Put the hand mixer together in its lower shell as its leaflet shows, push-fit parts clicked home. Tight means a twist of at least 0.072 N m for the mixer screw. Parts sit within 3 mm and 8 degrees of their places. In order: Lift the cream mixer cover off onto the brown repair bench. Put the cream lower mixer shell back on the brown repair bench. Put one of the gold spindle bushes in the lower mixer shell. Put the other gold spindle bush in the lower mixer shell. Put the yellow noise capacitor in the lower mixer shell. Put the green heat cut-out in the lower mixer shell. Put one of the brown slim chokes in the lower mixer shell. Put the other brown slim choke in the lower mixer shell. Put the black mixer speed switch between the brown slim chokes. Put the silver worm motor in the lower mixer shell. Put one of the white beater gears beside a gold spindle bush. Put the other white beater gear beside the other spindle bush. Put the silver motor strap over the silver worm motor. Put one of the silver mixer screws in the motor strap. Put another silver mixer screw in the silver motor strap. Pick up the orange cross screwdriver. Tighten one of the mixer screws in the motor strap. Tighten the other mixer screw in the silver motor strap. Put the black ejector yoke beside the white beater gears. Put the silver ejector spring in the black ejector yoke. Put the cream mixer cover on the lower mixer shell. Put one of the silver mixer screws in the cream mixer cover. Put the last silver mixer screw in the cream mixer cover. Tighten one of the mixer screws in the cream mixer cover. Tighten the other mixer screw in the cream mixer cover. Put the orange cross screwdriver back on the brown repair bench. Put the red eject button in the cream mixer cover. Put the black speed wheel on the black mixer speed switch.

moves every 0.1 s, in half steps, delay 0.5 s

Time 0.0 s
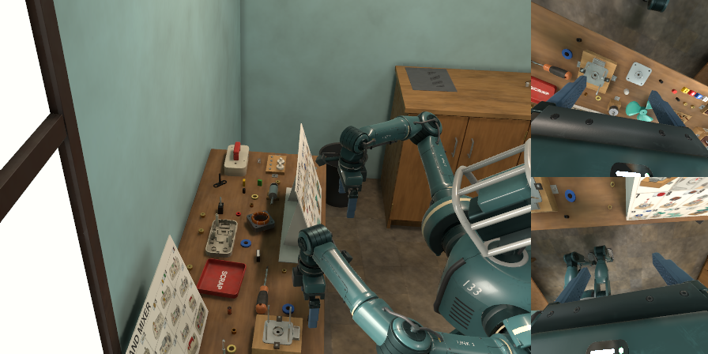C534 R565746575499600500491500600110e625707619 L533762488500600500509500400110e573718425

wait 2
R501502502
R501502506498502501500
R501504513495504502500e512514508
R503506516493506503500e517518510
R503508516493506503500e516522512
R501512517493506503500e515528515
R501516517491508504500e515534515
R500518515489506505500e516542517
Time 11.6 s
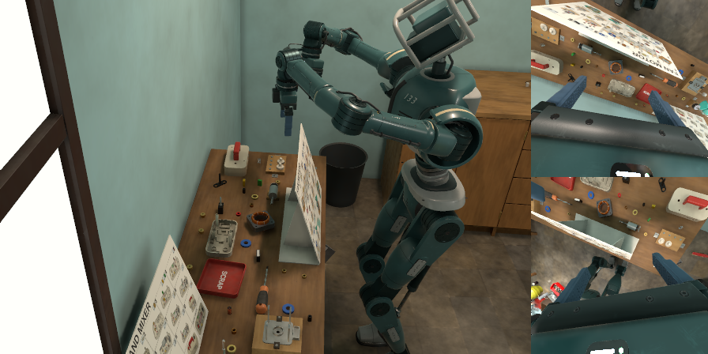C534 R538715691486595473452518586110e581694762 L521716636500600500509500400110e561672572

B500472500
B500473500
B500475500
B500476500
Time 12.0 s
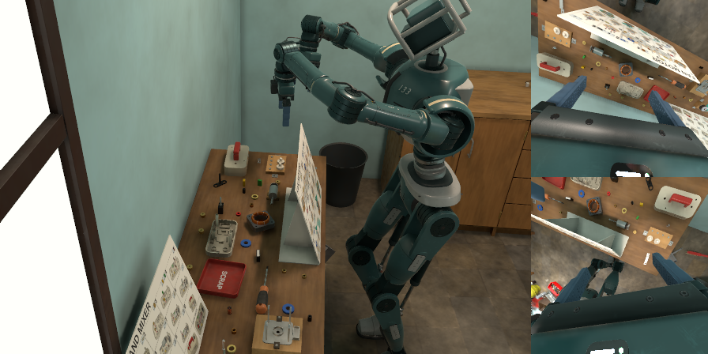C534 R537715706486595473452518586110e580694777 L519716651500600500509500400110e559672587

B500477500
B500479500
B500481500
B500482500
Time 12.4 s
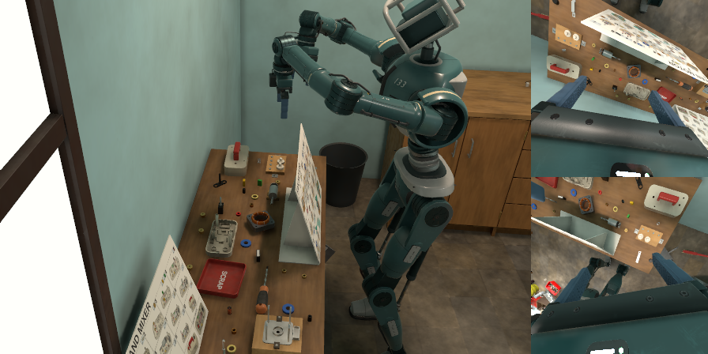C534 R536715718486595473452518586110e579694789 L518716663500600500509500400110e558672599

B500484500
B500485500
B500487500
B500489500
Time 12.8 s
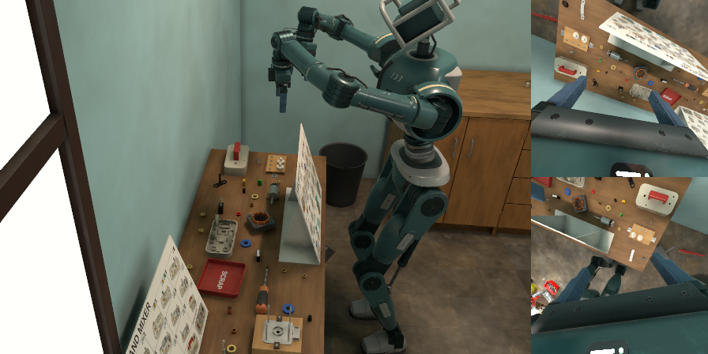C534 R535715728486595473452518586110e578694800 L518716673500600500509500400110e558672610

B500491500
B500492500
B500494500
B500496500
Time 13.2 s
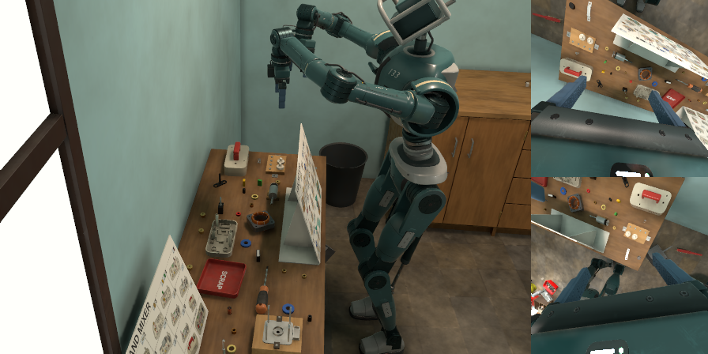C534 R535715735486595473452518586110e578694807 L517716680500600500509500400110e557672617

hold
B500499499
B500500492
B500500482
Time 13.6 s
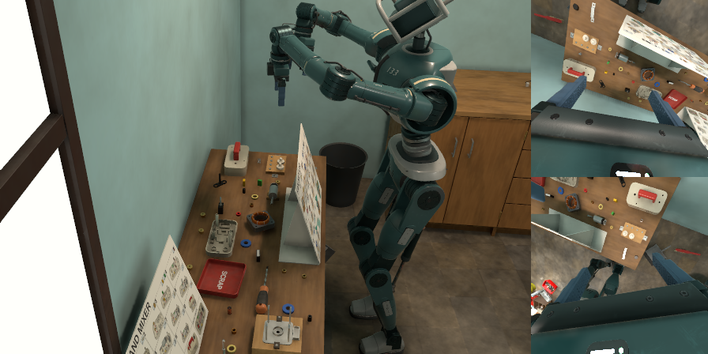C534 R534715739486595473452518586110e577694811 L517716684500600500509500400110e557672621

B500500471
B500500462
B500500453
B500500445
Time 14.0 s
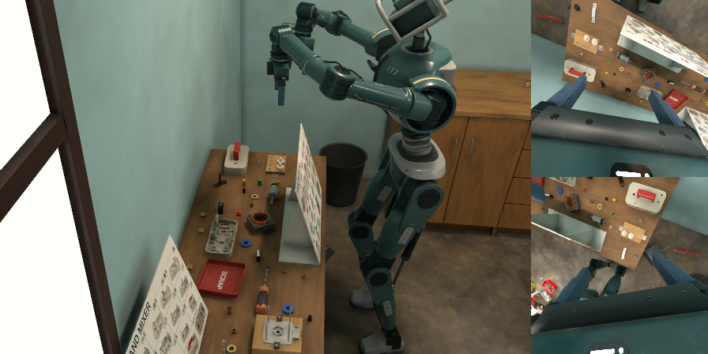C534 R534715740486595473452517586110e577694812 L517716685500600500509500400110e556672623

B500500437
B500500432
B500500427
B500500424
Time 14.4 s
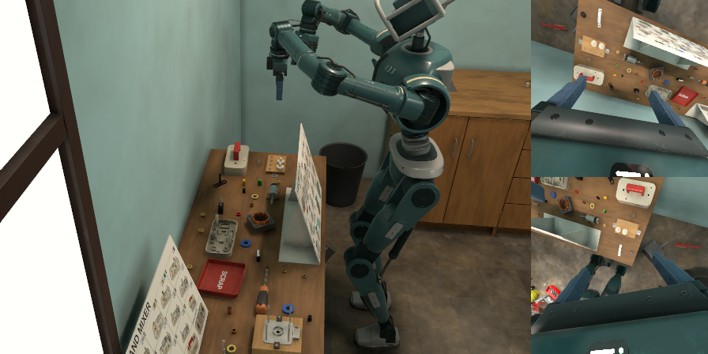C534 R540715750483595474461517590110e588694817 L517716697500600500499500400110e551672629

B500500423
B500500423
B500500424
B500500426
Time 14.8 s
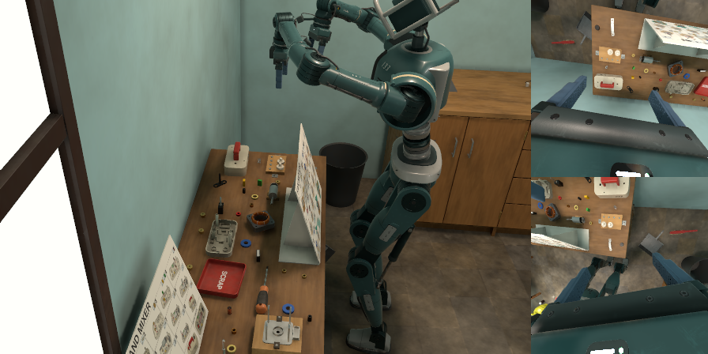C534 R553715768478595478480518596110e612694824 L520716721500600500479500402110e541672647

B500500431
B500500437
B500500443
B500500450
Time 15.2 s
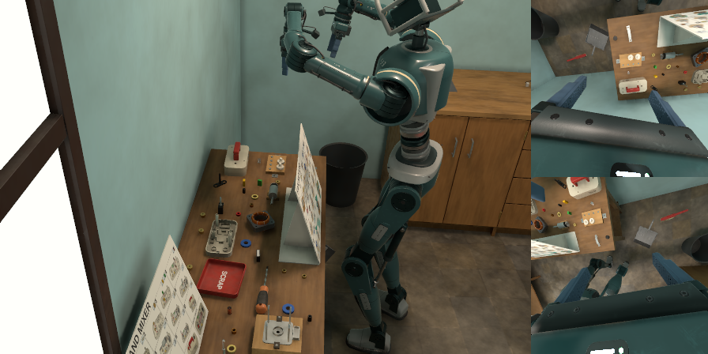C534 R574715786474595484503518598110e644694826 L530716748500600500456500410110e533672671

B500500459
B500500469
B500500479
B500500490
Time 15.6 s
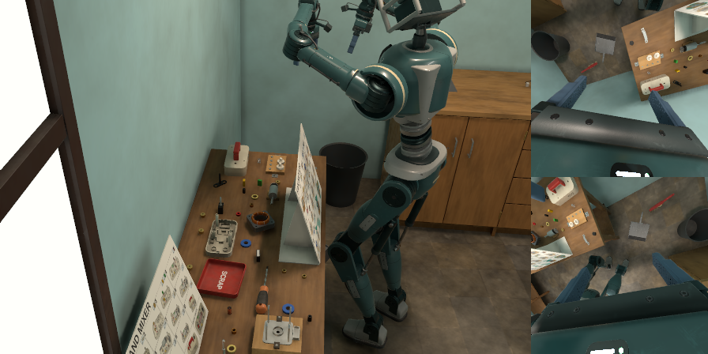C534 R595715797471595490524518596110e673694822 L544716769500600500439500421110e531672694

hold
hold
L491492495500496500500
L480486489500492500500
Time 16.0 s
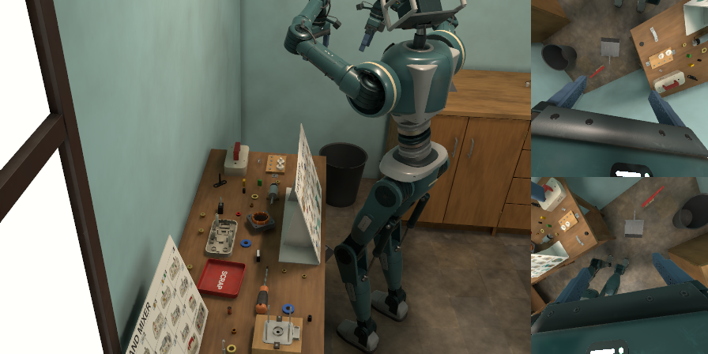C534 R607715801470595493535518592110e690694816 L554716779500600500430500429110e532672708

L462492478500484500500
L444506468500476500490
L428522460500466500500
L416534454500456500478
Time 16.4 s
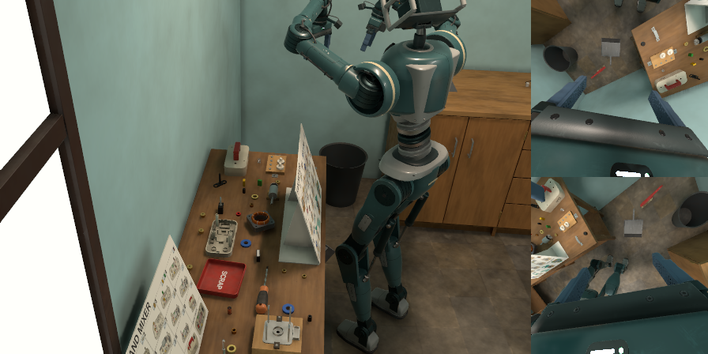C534 R608715801470595493536518592110e692694815 L555716780500600500430500429110e533672710

L411540452500448500500
L411546452500442500477
L416550452500438500500
L418550453500436500476
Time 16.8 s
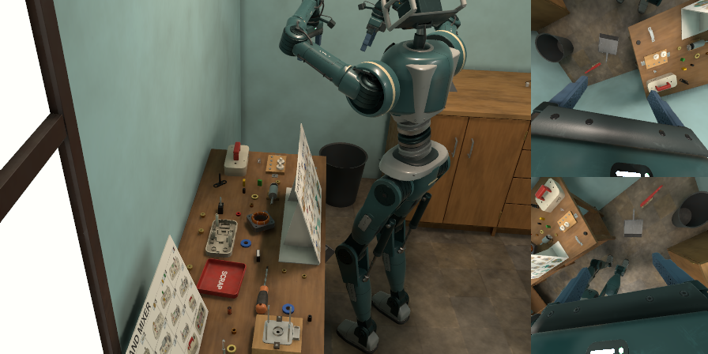C534 R608715801470595493536518592110e692694815 L545715774500600500441500419102e528672704

L421552454500436500500e479518452
L422554458498436501482
L426554461500436500500
L428556460500436500500
